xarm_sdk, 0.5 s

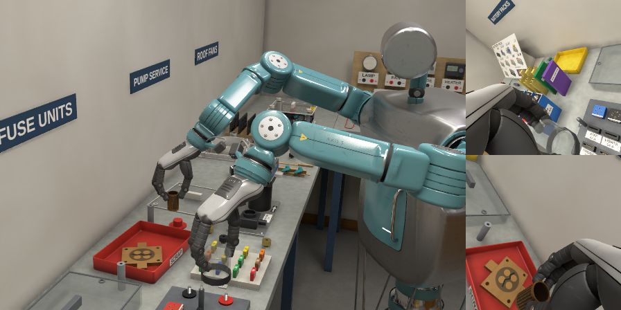R 667 -107 168, 0 0 -100, 99 -11 0, 22, tips 15 29 124, 24 66 125, 7 67 125. L 662 360 252, 0 0 -100, -86 -50 0, 41, tips 15 -19 125, 24 -74 125, 6 -75 126. Base. Camera 846 1144 699, -24 -92 -32, -97 24 4
right.set_servo_cartesian([667.3, -107.1, 168.5, -179.9, -0.1, 83.5])
right.set_gripper_position(196)
right.move_thumb(15.0, 29.3, 123.8)
right.move_index(24.4, 66.3, 125.2)
right.move_middle(6.6, 66.5, 124.8)
left.set_servo_cartesian([661.9, 360.0, 252.1, 179.9, 0.2, -59.8])
left.set_gripper_position(360)
left.move_thumb(15.0, -19.0, 124.7)
left.move_index(24.1, -74.2, 125.5)
left.move_middle(5.8, -75.0, 126.4)
base.move(0.0, 0.0, 0.0)

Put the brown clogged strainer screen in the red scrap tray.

right.set_servo_cartesian([709.3, -177.2, 138.3, -180.3, -0.1, 57.0])
right.set_gripper_position(63)
right.move_thumb(16.0, 39.1, 121.1)
right.move_index(23.5, 61.1, 124.0)
right.move_middle(6.4, 61.2, 123.0)
left.set_servo_cartesian([661.9, 360.1, 252.2, 179.9, 0.2, -59.8])
left.set_gripper_position(228)
left.move_thumb(16.0, -37.9, 120.8)
left.move_index(22.7, -64.7, 123.3)
left.move_middle(5.7, -66.2, 124.4)
